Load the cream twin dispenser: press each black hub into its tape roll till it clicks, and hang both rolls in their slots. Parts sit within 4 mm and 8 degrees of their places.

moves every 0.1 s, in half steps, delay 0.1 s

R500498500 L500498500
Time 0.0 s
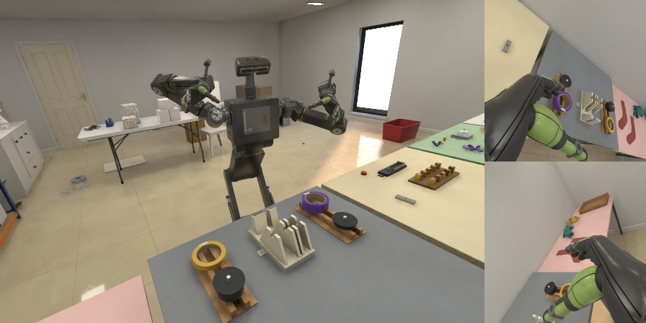C523 R458531471548538421416493446096t515488623i521606624m504606625r487607622l472604602e392518561 L582556505426529440433461564096t515512623i521394624m504394625r487393622l472396602e633594583

B504498501
B514492504
B527484509
B539478512
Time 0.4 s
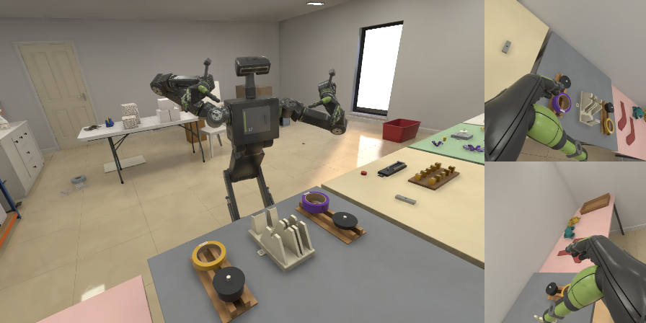C523 R459530467549537421417493445096t515488623i521606624m504606625r487607622l472604602e391518553 L583555502426529439433462563096t515512623i521394624m504394625r487393622l472396602e631594578

B547474514
B550472515
B547473515
B541476513
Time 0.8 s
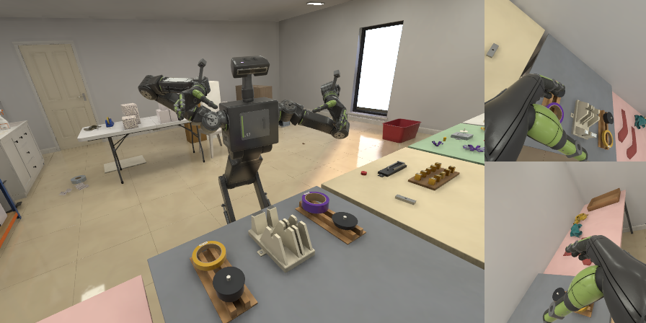C523 R459532437552538424419494441096t515488623i521606624m504606625r487607622l472604602e389518525 L581556478429530436430461560096t515512623i521394624m504394625r487393622l472396602e627594560

B531482510
B518490506
hold
hold
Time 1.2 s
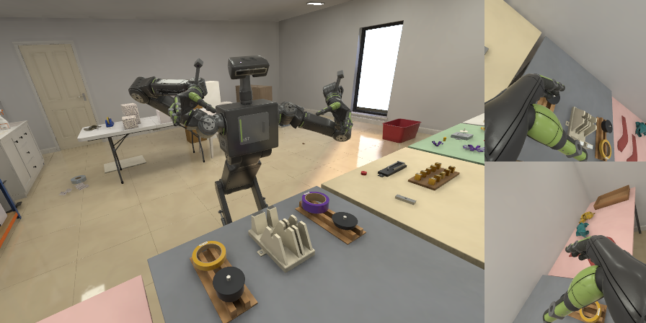C523 R460531427554538425420494440096t515488623i521606624m504606625r487607622l472604602e388518513 L581556470430529434429461558096t515512623i521394624m504394625r487393622l472396602e626594553

hold
L500500500
hold
hold
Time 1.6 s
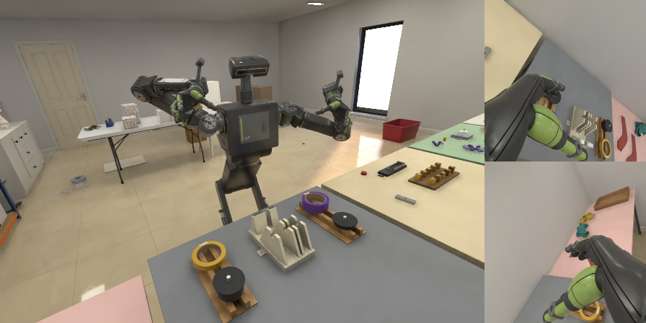C523 R461531428554538425420493440096t515488623i521606624m504606625r487607622l472604602e388518513 L582556472430529434429461558096t515512623i521394624m504394625r487393622l472396602e626594553

hold
hold
hold
hold
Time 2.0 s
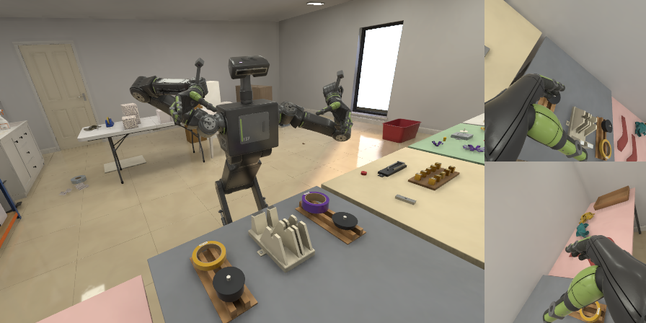C523 R460531428554538425420493440096t515488623i521606624m504606625r487607622l472604602e388518513 L582556471430529434429461558096t515512623i521394624m504394625r487393622l472396602e626594552

Ri498500500m500487500r500495501
Ri496500500m500461491r500472499l501485506
Ri495500500m501444468r501440477l505454502
Rm502454454r502441452l507437478
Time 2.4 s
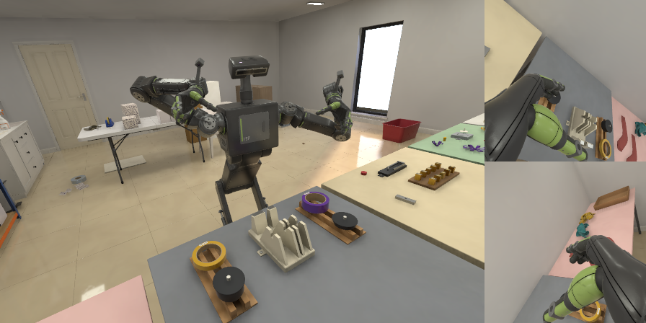C523 R460531427554538425420493440083t515488623i517606624m504567615r485574619l473585609e388518513 L582556471430529434429461558096t515512623i521394624m504394625r487393622l472396602e626594552

Ri498500500m502477460r505466447l506453454
Rm501494479r503492468l504481457
Rr500500492l500499478
Rr500500498l501500496
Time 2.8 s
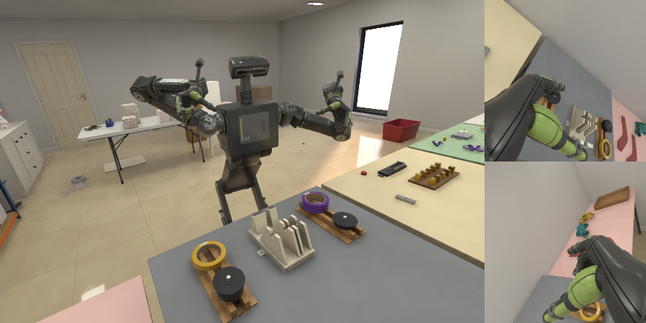C523 R460531428554538425420493440072t515488623i516605624m506544575r490540569l478538562e388518513 L582556471430529434429461558096t515512623i521394624m504394625r487393622l472396602e626594553

Rm500500499r499501498l501501498
R500502500503500497500
R500506497506498492500l500500498
R501510496510496487500l500500499e493512496
R501514493516494482500e490514496
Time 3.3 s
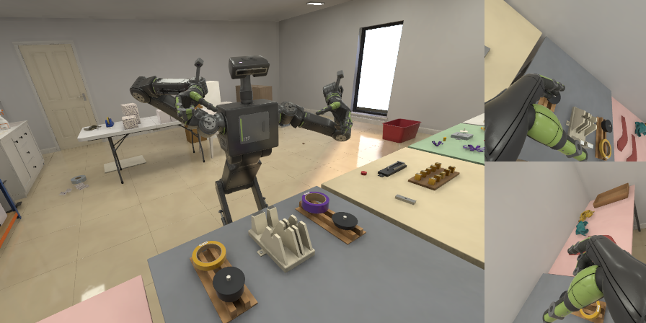C523 R461532427557538427421500439072t515488623i516605624m506544574r490541567l479539560e387520512 L582556471430529434429461558096t515512623i521394624m504394625r487393622l472396602e626594553

R504518493518492476500e487520493
R507520493521490467500e483528489
R513522493525488460500e480534486
R516518493528486455500e480540483
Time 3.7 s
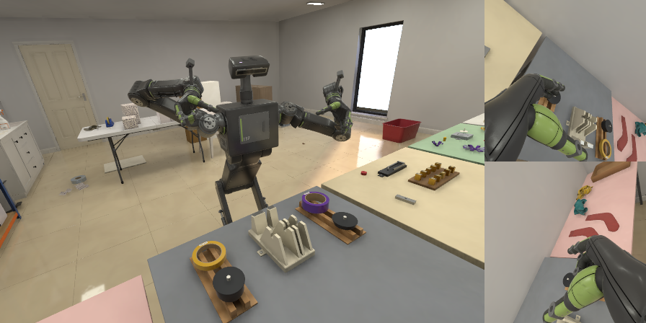C523 R463536426568535436427524436072t515488623i516605624m506544574r490541566l479539560e383525510 L582556471430529434429461558096t515512623i521394624m504394625r487393622l472396602e626594553

R521514493530486448500e480544480
R525506494531484441500e480548477
R530498493535482433500e480552475
R530486490535480428500e483556469
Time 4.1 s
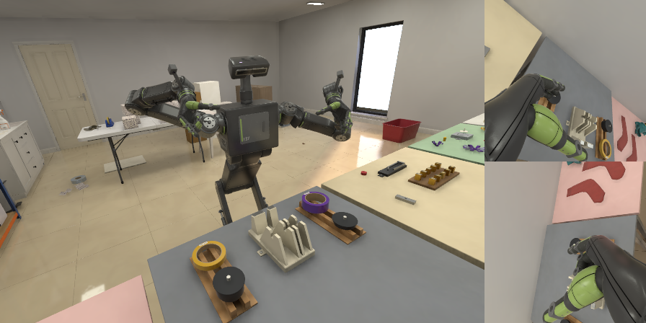C523 R468538425586515451454565439072t515488623i516606624m506544574r490541566l479539560e379536505 L582556471430529434429461558096t515512623i521394624m504394625r487393622l472396602e626594553

R525474486535480422500e486562466
R518462479535482416500e490566462
R511452469537486409500e494568458
R500446458539488407500e501566453
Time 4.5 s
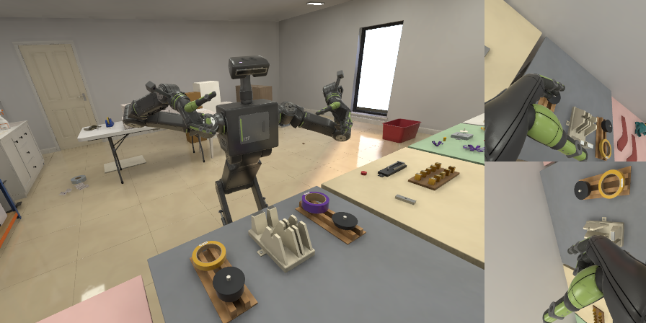C523 R473530421588472461511590458072t515488623i516606624m506544574r490541566l479539560e377549497 L581556471430529434429461558096t515512623i521394624m504394625r487393622l472396602e626594553

R487448445542490407500e506568452
R476458428544494405500
R467470411549498405500
R463490398554502409500
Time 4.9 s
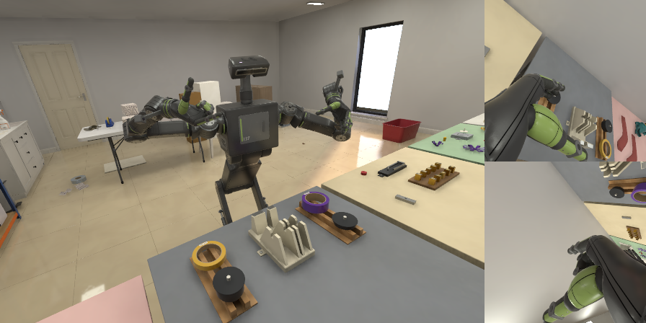C523 R468518407554433449573568488072t515488623i516606624m506544574r490541566l479539560e380564485 L581556471430529434429461558096t515512623i521394624m504394625r487393622l472396602e626594553

R464516388558504414500e531554443
R473544380562506418500e538552445
R487572380569508425500
R505600384573508432500
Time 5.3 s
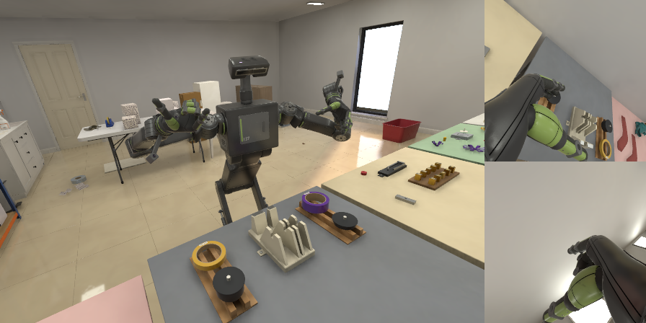C523 R459528376505449414600505503072t515488623i516606624m506544574r490541566l479539560e388575473 L581556471430529434429461558096t515512623i521394624m504394625r487393622l472396602e626594553

R524616400575508442500e556542443
R538628414576508452500e558534448
R547632431573508463500
R545626449571510472500
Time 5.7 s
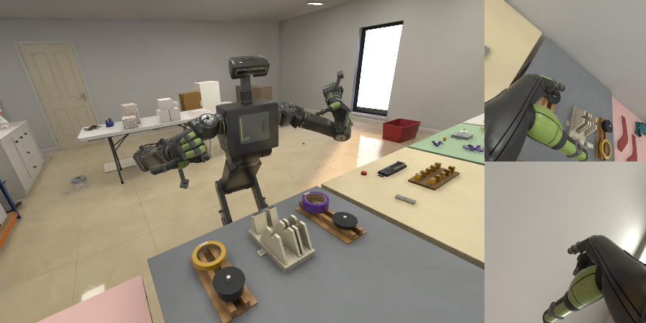C523 R465554357490498401595471491072t515488623i516606624m506544574r490541566l479539560e401582461 L582556470430529434429461558096t515512623i521394624m504394625r487393622l472396602e626594553

R540620466568510480500
R534610480566510487500
R528596494564508493500
R525582506557506497500
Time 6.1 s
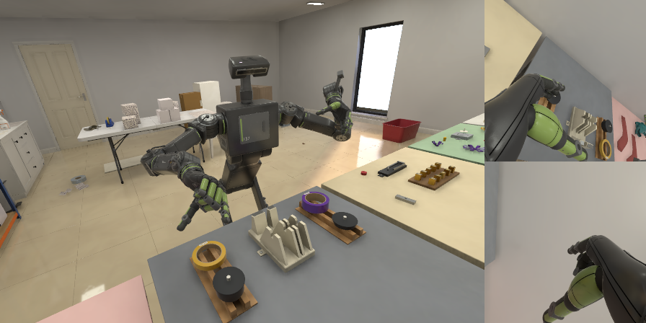C523 R473582350485548414590469468072t515488623i516606624m506544574r490541566l479539560e410580453 L582556471430529434429461558096t515512623i521394624m504394625r487393622l472396602e626594553

R524570513552504498500
R524560521550502501500e535484479
R524548527544498501500e530480482
R521536530538498501500e527482484
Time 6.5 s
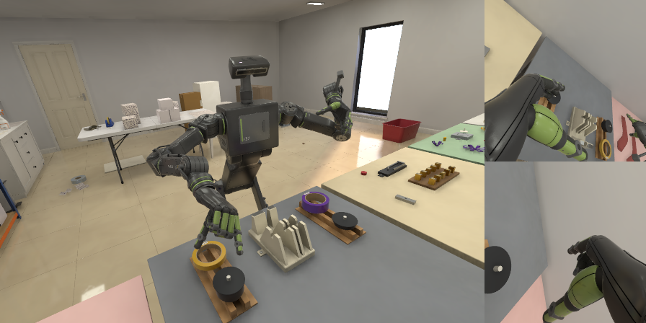C523 R478599354484578439589485457072t515488623i516606624m506544574r490541566l479539560e417577449 L582556471430529434429461558096t515512623i521394624m504394625r487393622l472396602e626594553

R518526530533498501500e525486486
R517518528528496500500e523488489
R513512524524496501500e518484490
R511508520518498501500
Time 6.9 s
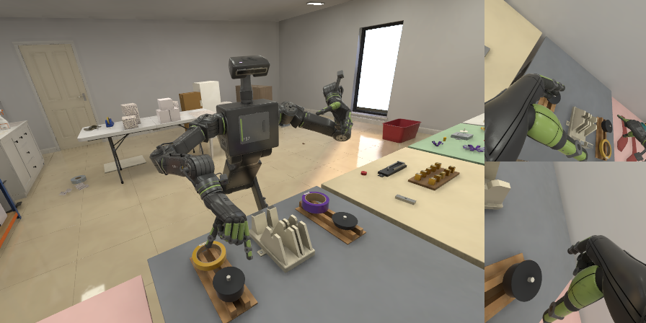C523 R483605361484591460590497457072t515488623i516606624m506544574r490541566l479539560e422574447 L582556471430529434429461558096t515512623i521394624m504394625r487393622l472396602e626594553

R507504516514498500500
R506500511508498500500
hold
hold
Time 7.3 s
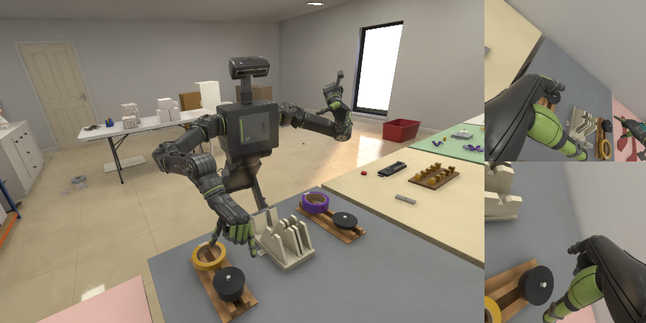C523 R484607364484593467591500458072t515488623i516606624m506544574r490541566l479539560e423573446 L582556471430529434429461558096t515512623i521394624m504394625r487393622l472396602e626594552

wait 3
R499496504
hold
hold
R499496501
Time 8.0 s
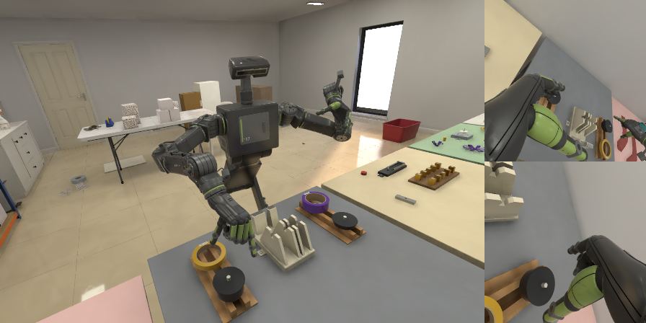C523 R484606364484593467591500457072t515488623i516606624m506544574r490541566l479539560e423573446 L582556471430529434429461558096t515512623i521394624m504394625r487393622l472396602e626594552

hold
R499500501
R496518496
R491538489
R490558482500500497500
R487568479
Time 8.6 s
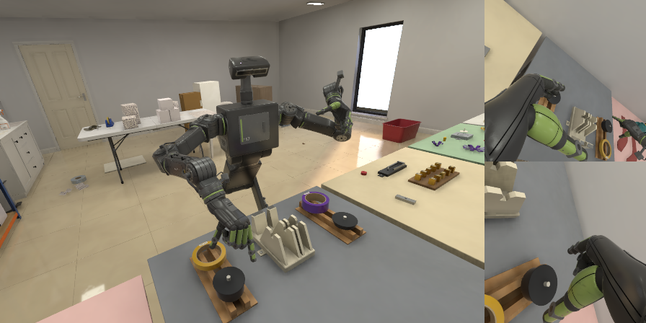C523 R483612362484593467591500458072t515488623i516606624m506544574r490541566l479539560e424577446 L582556471430529434429461558096t515512623i521394624m504394625r487393622l472396602e626594552

R489562480
R491546486e514516500
R493532490e510508501
R494522494
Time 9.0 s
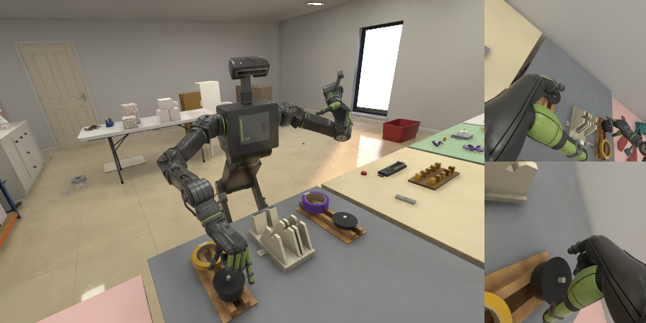C523 R481625357485593467590499457072t515488623i516606624m506544574r490541566l479539560e427581446 L582556470430529434429461558096t515512623i521394624m504394625r487393622l472396602e626594553

R499512499
hold
R499496501
hold
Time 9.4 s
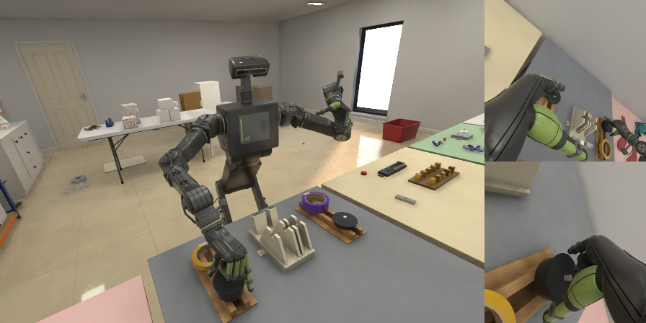C523 R480627357485593467590499457072t515488623i516606624m506544574r490541566l479539560e427582446 L582556471430529434429461558096t515512623i521394624m504394625r487393622l472396602e626594553

Rt500505501i500495501
R499496501t500512501i500489501
Rt500513501i500487501
Rt500504501i500496501
R500496503t500508501i500491501m500500498r500500498l500500499
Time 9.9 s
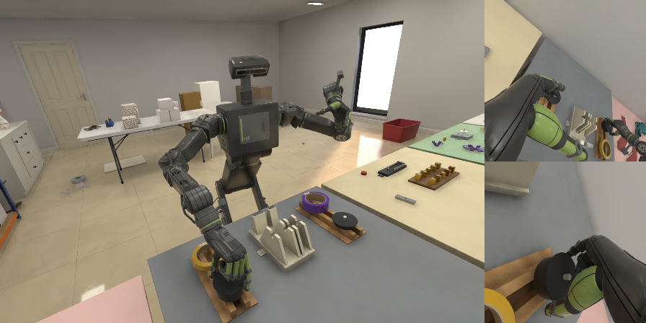C523 R480627356485593467590499457055t515499624i516594625m506544574r490541566l479539560e427581446 L582556471430529434429461558096t515512623i521394624m504394625r487393622l472396602e626594553

Rt500513501i500486501m500500497r500500497l501500497
Rt500516500i500484500m500500497r500500497
Rt500516501m500500497r500500497l501501497
Rm500500497r500500497l501500497
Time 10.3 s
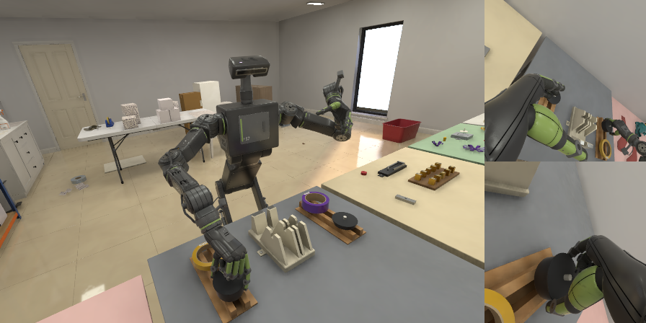C523 R480627357485593467590499457052t515500625i515591626m506544571r490540563l479539557e427581446 L582556471430529434429461558096t515512623i521394624m504394625r487393622l472396602e626594553

Rm500500497r500500497l500500498
Rm500500497r500500497l500500498
hold
Rm500500497r500501497l500501498
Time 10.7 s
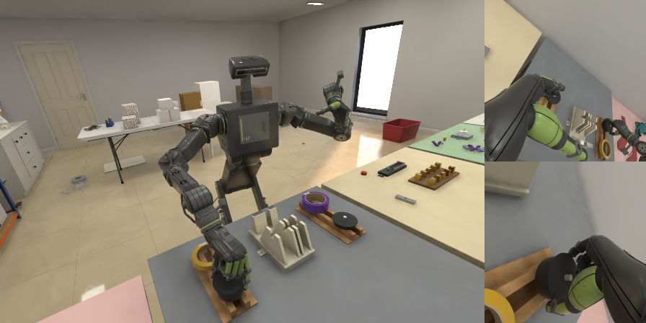C523 R480627357485593467590499457052t515501625i515591625m506544567r490540559l479540554e427581446 L582556471430529434429461558096t515512623i521394624m504394625r487393622l472396602e626594553

R500492503
R504472507i501487501m500500497r500501498l500501498
R511448517499498499500
R528432534499492499500m500501498r500501498l500501499
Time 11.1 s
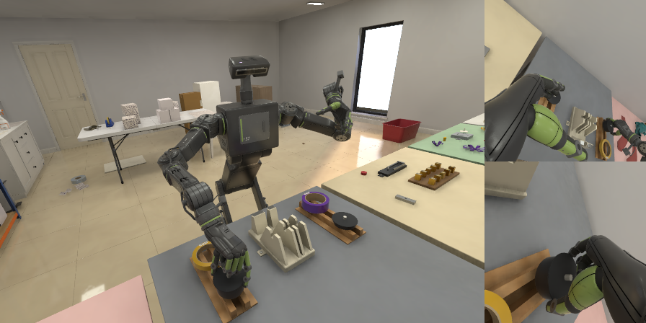C523 R482622358486593467591499458052t515501625i515591626m506544564r490541557l478541552e426580446 L582556470430529434429461558096t515512623i521394624m504394625r487393622l472396602e626594553

R543428551500488500500
R552434561501484501500
R560444568503482500500
R564452572503482500500e499478499
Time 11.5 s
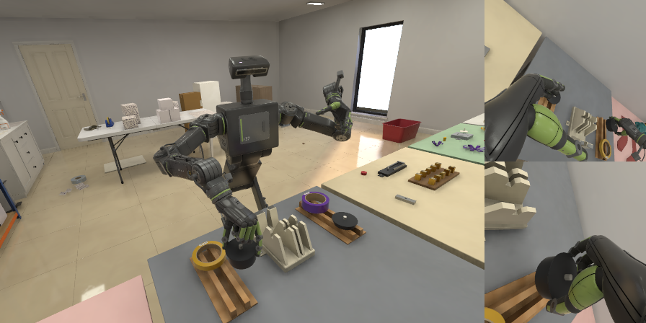C523 R493608370489593465595499469052t515501625i516592626m506545563r490542556l478542551e424575446 L582556471430529434429461558096t515512623i521394624m504394625r487393622l472396602e626594553

R567458575501480499500
R565466576503480500500
R567470578503480500500
R568472576500478500500
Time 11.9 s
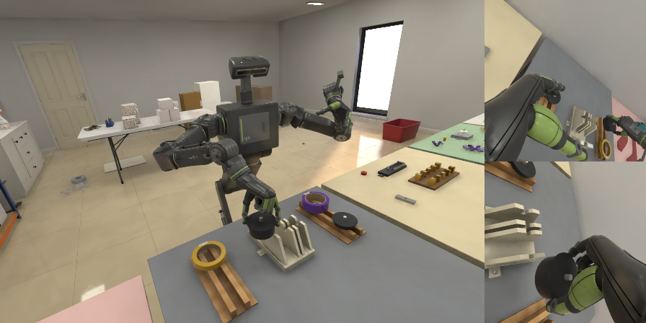C523 R508601386494594465599500483052t515501625i516592626m506545563r490542556l478542551e425572445 L582556471430529434429461558096t515512623i521394624m504394625r487393622l472396602e626594553

R568476576500478500500
R568480579503478500500
R568484579503478500500
R568488579503478500500e538490490
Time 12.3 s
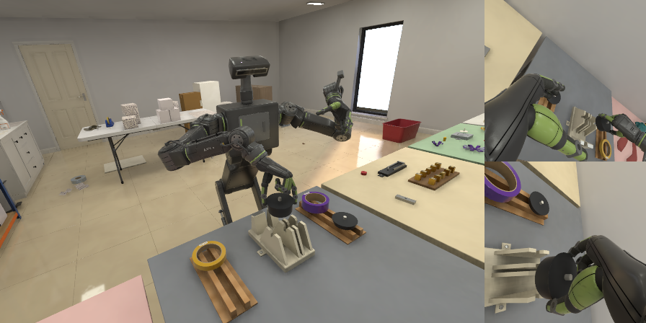C523 R523597403500594465600500500052t515501625i516592626m506545563r490542556l478542551e432572443 L582556471430529434429461558096t515512623i521394624m504394625r487393622l472396602e626594553

R569490578501478499500
R568494576501478499500
R568498579503478500500
R568504579503480500500
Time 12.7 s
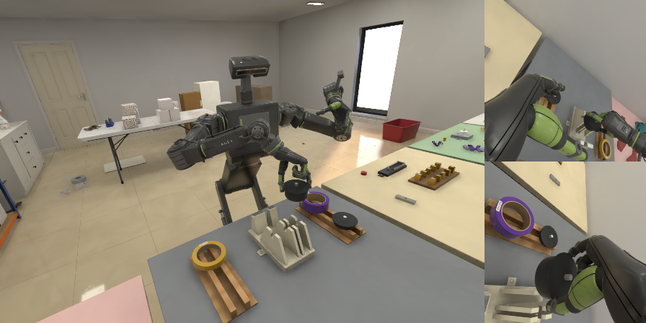C523 R539596420505594467599500516052t515501625i516592626m506545563r490542556l478542551e442571441 L582556471430529434429461558096t515512623i521394624m504394625r487393622l472396602e626594553

R568510579500480500500
R565518576500482500500
R564526575501482499500
R560542568501484499500
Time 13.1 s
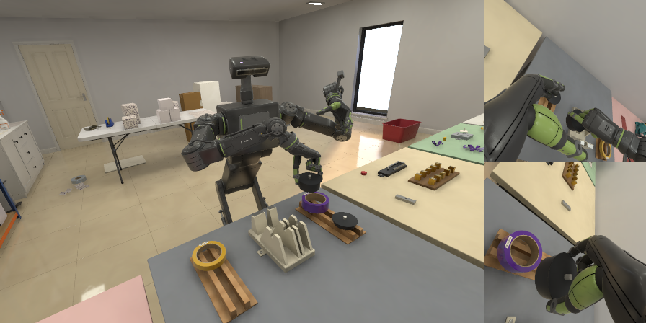C523 R554600437510595469595500530052t515501625i516592626m506545563r490542556l478542551e455573441 L582556471430529434429461558096t515512623i521394624m504394625r487393622l472396602e626594553

R548554556501488499500e544526507
R530554538501492499500e525522506
R511546517e510522504
R500526506
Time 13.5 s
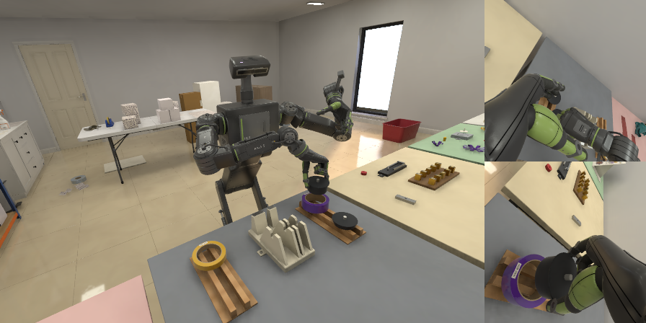C523 R562612445512595470593500536052t515501625i516592626m506545563r490542556l478542551e461578442 L582556471430529434429461558096t515512623i521394624m504394625r487393622l472396602e626594553

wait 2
R497498500
hold
Rt501514501i500486501r499501500
hold
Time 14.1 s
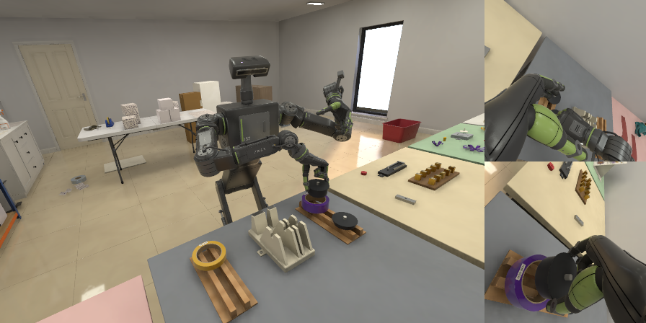C523 R562613445512595471593499536052t515501625i516592626m506545563r490542556l478542551e461579442 L582556471430529434429461558096t515512623i521394624m504394625r487393622l472396602e626594553

R496498499
hold
hold
hold
